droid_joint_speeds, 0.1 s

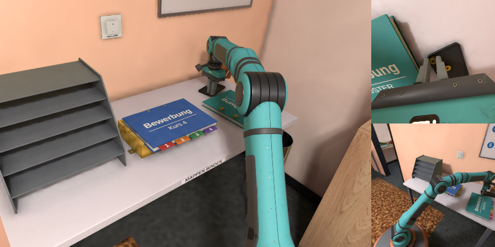R joints 39 37 63 0 80 57, 795 -598 23, -1 0 -100, 99 -10 -1, 16. Base. Camera 60 382 641, 56 -62 -56, -70 -70 8

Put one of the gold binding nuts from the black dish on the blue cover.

[0.00, -0.09, -0.11, 0.05, 0.14, -0.18, 0.90, 0.000, 0.000, 0.00]
